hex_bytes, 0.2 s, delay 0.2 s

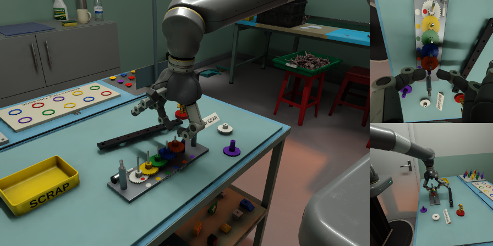R -15 390 656, -7 100 6, -74 -9 67, 21, tips 0 -23 158, 30 125 157, 0 21 160, -30 124 157. Base. Camera 493, 1 49 87, 100 -3 0

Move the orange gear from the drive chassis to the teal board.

8037F08B38037FF810DE6800800800800800800800800800800800800800800800
